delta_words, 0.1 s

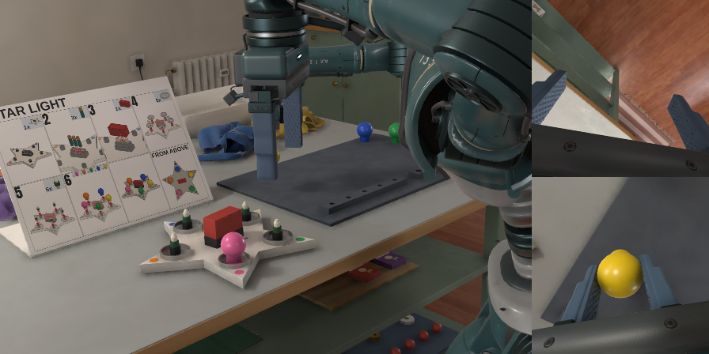R -13 471 1535, -1 100 -3, 2 3 100, 41. L 5 233 777, 0 100 0, -26 0 -97, 110. Base. Camera 562, -2 32 95, 100 5 0

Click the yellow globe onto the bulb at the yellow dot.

R left 11 up 27 near 39 tipnear 2 close 10 L right 0 B500500500
